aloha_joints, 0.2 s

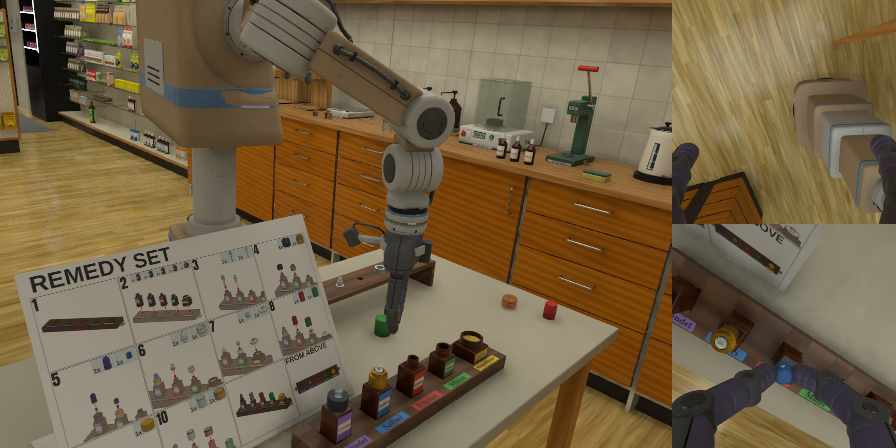R joints 84 113 -113 104 -61 -4 33, 101 -607 145, 0 1 -100, 69 72 1, 8, tips 0 -13 145, 0 12 146. L joints -26 147 34 114 -59 40 -114, 344 322 418, 0 0 -100, 0 -100 0, 126, tips 0 75 146, 0 -74 147. Torso joints 686. Base. Camera -344 -1199 547, 46 82 -33, 88 -47 6
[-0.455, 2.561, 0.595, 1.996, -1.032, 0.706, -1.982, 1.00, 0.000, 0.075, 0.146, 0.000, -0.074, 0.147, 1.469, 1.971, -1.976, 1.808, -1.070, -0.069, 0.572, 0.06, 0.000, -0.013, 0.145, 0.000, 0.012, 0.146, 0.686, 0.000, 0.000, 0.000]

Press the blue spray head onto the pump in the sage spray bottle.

[-0.459, 2.561, 0.595, 1.997, -1.030, 0.701, -1.980, 1.00, 0.000, 0.075, 0.146, 0.000, -0.074, 0.147, 1.485, 2.031, -2.022, 1.701, -1.039, -0.030, 0.407, 0.00, 0.000, -0.003, 0.141, 0.000, -0.002, 0.139, 0.688, 0.000, 0.000, 0.000]
